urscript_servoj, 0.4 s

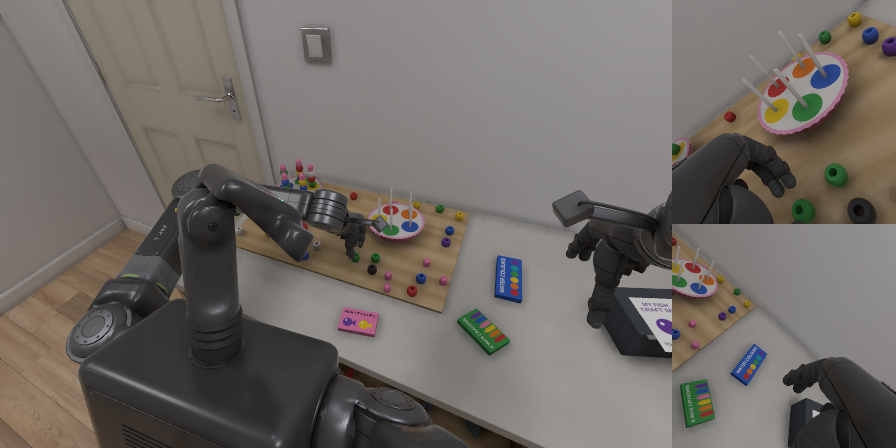R joints 63 138 -17 109 136 -71 1, 345 -439 1034, 0 0 -100, 100 0 0, 96, tips 15 -12 123, 23 106 124, 6 106 125, -10 40 66, -21 39 60. L joints 119 13 -87 104 63 -93 90, 539 -45 811, 0 0 -100, -100 0 0, 29, tips 15 -25 124, 24 -69 125, 7 -69 125, -10 -40 66, -21 -39 60. Torso joints 84. Base. Camera -40 -248 1403, 71 30 -64, 34 -94 -7
servoj([1.0930, 2.4152, -0.2884, 1.9078, 2.3664, -1.2370, 0.0200]) # right
rq_move(0) # right
set_thumb([0.015, -0.012, 0.123]) # right
set_index([0.023, 0.106, 0.124]) # right
set_middle([0.006, 0.106, 0.125]) # right
set_ring([-0.010, 0.040, 0.066]) # right
set_little([-0.021, 0.039, 0.060]) # right
servoj([2.0818, 0.2202, -1.5226, 1.8225, 1.1008, -1.6233, 1.5779]) # left
rq_move(177) # left
set_thumb([0.015, -0.025, 0.124]) # left
set_index([0.024, -0.069, 0.125]) # left
set_middle([0.007, -0.069, 0.125]) # left
set_ring([-0.010, -0.040, 0.066]) # left
set_little([-0.021, -0.039, 0.060]) # left
set_torso([0.084])
set_base([0.000, 0.000, 0.0000])

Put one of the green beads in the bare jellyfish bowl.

servoj([1.0941, 2.4160, -0.2874, 1.9064, 2.3676, -1.2387, 0.0194]) # right
servoj([2.0568, 0.2228, -1.5654, 1.8394, 1.0652, -1.5941, 1.6089]) # left
set_ring([-0.011, -0.040, 0.066]) # left
set_little([-0.020, -0.039, 0.060]) # left
set_base([0.000, 0.000, 0.0001])
